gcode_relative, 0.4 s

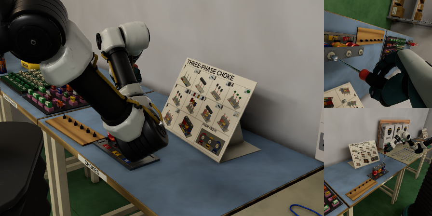R 533 -369 275, 59 -47 -65, 40 87 -27, 24, tips 15 31 124, 23 71 125, 6 69 125, -10 43 56, -22 42 51. Base. Camera -736 -311 663, 93 -11 -35, -12 -99 -1

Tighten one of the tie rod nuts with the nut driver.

G91 G1 X0.5 Y2.4 Z-0.3 A-0.3 B-0.3 C-14.0 S9.2
